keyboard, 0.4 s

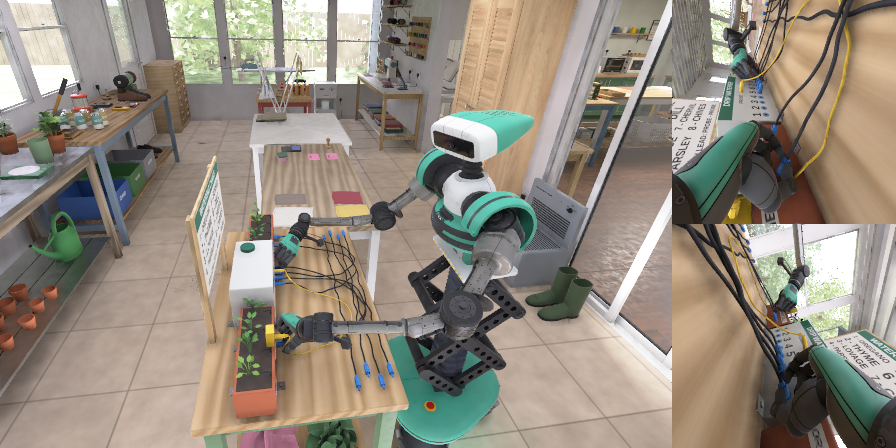R -191 826 1110, -58 68 -44, 18 -42 -89, 2, tips 21 34 107, 19 58 108, 6 45 63, -10 43 56, -22 42 51. L -134 827 752, -61 79 -7, 13 1 -99, 2, tips 20 -34 107, 19 -58 108, 6 -45 63, -10 -43 56, -22 -42 51. Base. Camera 864, 1 49 87, 100 -3 0

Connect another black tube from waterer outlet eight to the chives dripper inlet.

R> a2 x2 L> a3 s1 x2
